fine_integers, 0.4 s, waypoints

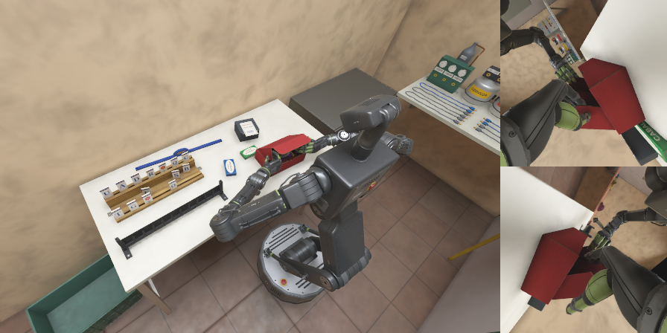R 369 -133 110, 87 45 -21, -47 88 -7, 96, tips 15 -13 123, 21 106 124, 4 106 125, -12 107 122, -28 104 102. L 373 81 112, 88 -44 -19, 46 89 8, 0, tips 14 -37 124, 17 -51 124, 5 -49 125, -12 -52 120, -29 -52 109. Base. Camera -223 704 1087, 48 -40 -78, -56 -82 8
36884,-13344,10967,-4821,17236,2929,9600,1517,-1258,12285,2102,10551,12428,410,10623,12549,-1228,10716,12193,-2780,10389,10249,37348,8128,11183,4753,17091,-2759,0,1386,-3700,12368,1707,-5074,12406,483,-4928,12521,-1215,-5153,12036,-2882,-5152,10909,0,0,0

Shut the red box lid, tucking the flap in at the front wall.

33823,-18490,12077,-4685,18720,3398,9600,1522,-1267,12317,2108,10548,12439,416,10645,12545,-1217,10628,12133,-2789,10421,10250,37293,8063,11172,4762,17086,-2786,0,1441,-5477,11731,1945,-3722,11758,419,-4265,12103,-1168,-5105,12043,-2730,-4971,10801,-1,-2,-1
